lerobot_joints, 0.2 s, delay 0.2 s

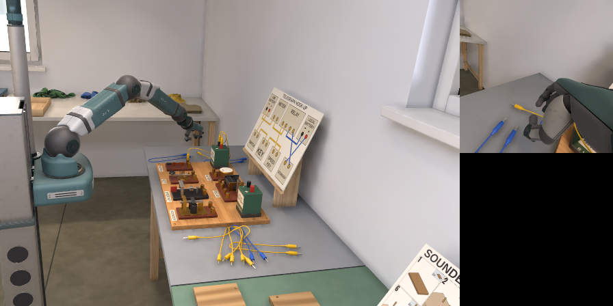R joints -34 56 66 9 29, 689 465 106, 3 38 -92, 97 19 12, 11, tips 17 28 106, 18 65 108, 6 43 74. Torso joints 649. Base. Camera 38 -1443 755, 39 86 -33, 92 -39 7
{"j1.pos": -34.3, "j2.pos": 56.5, "j3.pos": 66.0, "j4.pos": 9.4, "j5.pos": 29.4, "grip.pos": 12, "thumb_x.pos": 17.4, "thumb_y.pos": 28.3, "thumb_z.pos": 106.4, "index_x.pos": 17.7, "index_y.pos": 65.5, "index_z.pos": 108.0, "middle_x.pos": 6.0, "middle_y.pos": 43.3, "middle_z.pos": 74.3, "t1.pos": 649.0, "forward.pos": 0.0, "left.pos": 0.0, "turn_left.pos": 0.0}

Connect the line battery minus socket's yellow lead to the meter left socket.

{"j1.pos": -35.4, "j2.pos": 58.5, "j3.pos": 63.9, "j4.pos": 11.4, "j5.pos": 39.8, "grip.pos": 11, "thumb_x.pos": 17.5, "thumb_y.pos": 28.5, "thumb_z.pos": 106.4, "index_x.pos": 17.8, "index_y.pos": 66.0, "index_z.pos": 108.1, "middle_x.pos": 6.0, "middle_y.pos": 43.4, "middle_z.pos": 74.6, "t1.pos": 649.0, "forward.pos": 0.1, "left.pos": 0.0, "turn_left.pos": 0.0}
